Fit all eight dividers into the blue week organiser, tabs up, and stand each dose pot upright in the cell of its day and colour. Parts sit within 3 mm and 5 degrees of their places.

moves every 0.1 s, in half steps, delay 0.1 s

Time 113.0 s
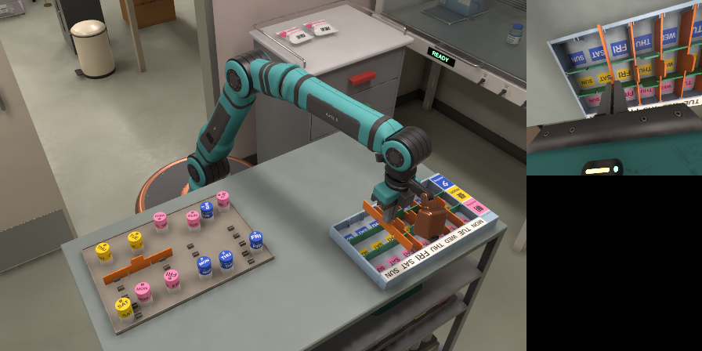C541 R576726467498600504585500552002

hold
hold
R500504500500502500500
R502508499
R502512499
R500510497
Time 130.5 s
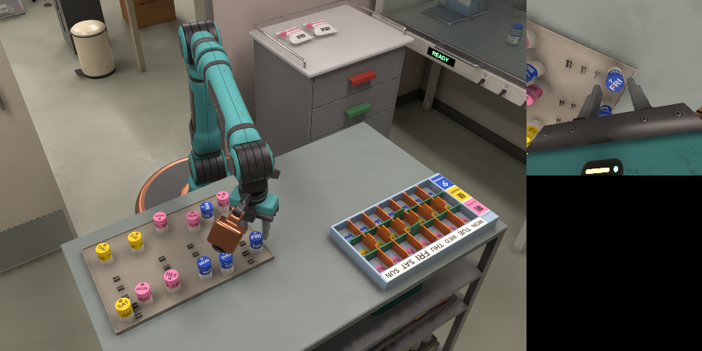C541 R492731460500600500592500462046

R503530503
hold
hold
hold
R500498503500502500482
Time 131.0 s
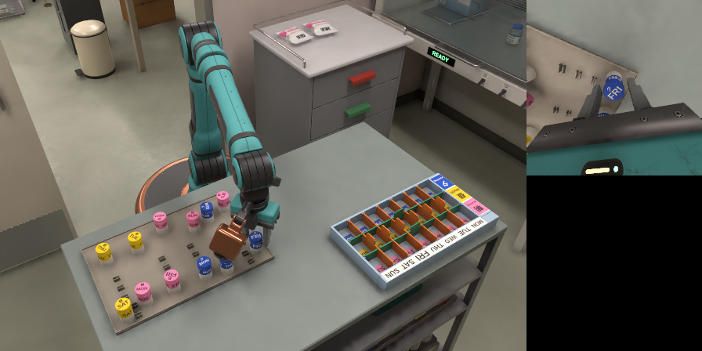C541 R492736460500600500592500462046

hold
hold
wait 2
R500498503500498500494
hold
hold
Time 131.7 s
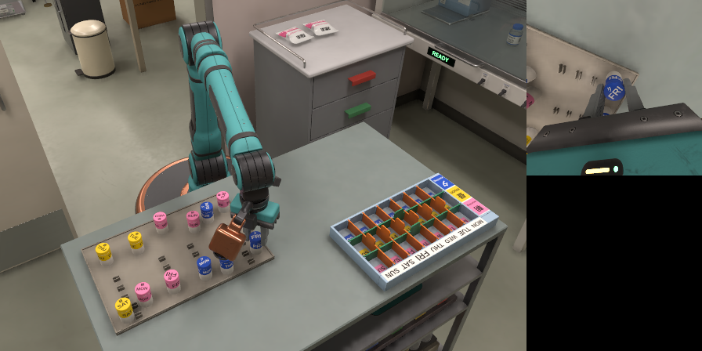C541 R492736460500600500592500461033

hold
R503468503500502500500
R511440506500504500500
R537414513498508501500
R568414520498514501500
R599432528500520500500
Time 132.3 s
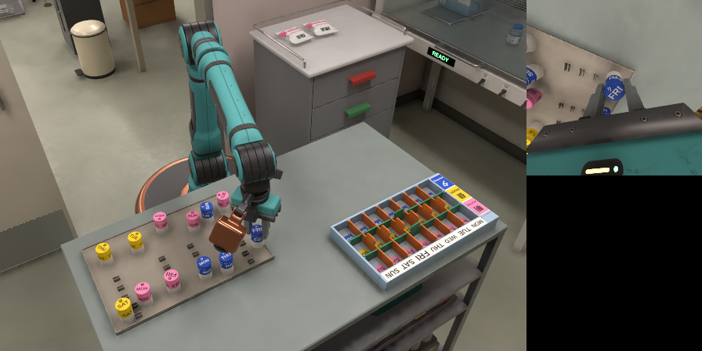C541 R494728461500600500591500459033

R615454532500526500500
R624476536502528499500
R627486536502528499500
R627494536502528499500
R628496534500528500500
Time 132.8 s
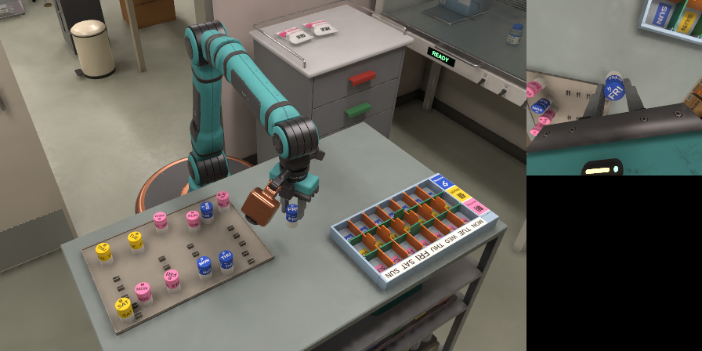C541 R518718467500600500582500443033

R629500536500528500500
R628498537500528500500
R627498536500528497500
R627498536500528497500
R625500534500526497500
